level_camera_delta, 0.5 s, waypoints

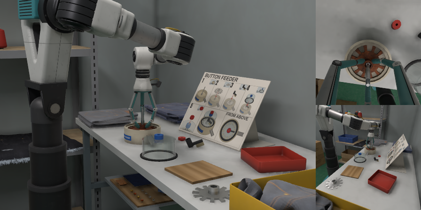R -63 403 1787, 0 100 0, 8 0 -100, 25, tips 0 -19 199, 14 10 199, -19 9 200. Base. Camera 467, 0 17 98, 100 0 0

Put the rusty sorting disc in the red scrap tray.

R499499500500500500485t500514496i482490492m523487491 B500500500
